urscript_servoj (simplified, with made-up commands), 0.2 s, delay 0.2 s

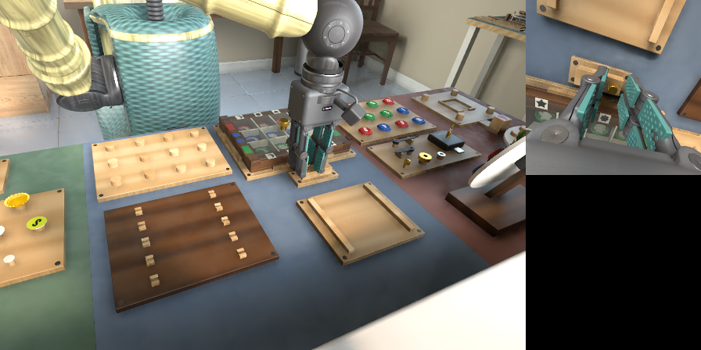R joints 138 9 62 95 -42 -74 66, 638 146 36, 0 0 -100, 0 -100 0, 26. Torso joints 205. Camera 1049 -156 381, -70 37 -61, 41 91 7
servoj([2.4170, 0.1630, 1.0814, 1.6596, -0.7309, -1.2968, 1.1534])
rq_move(196)
set_torso([0.205])

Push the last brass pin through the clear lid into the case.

servoj([2.4176, 0.1632, 1.0817, 1.6588, -0.7302, -1.2981, 1.1525])
rq_move(255)
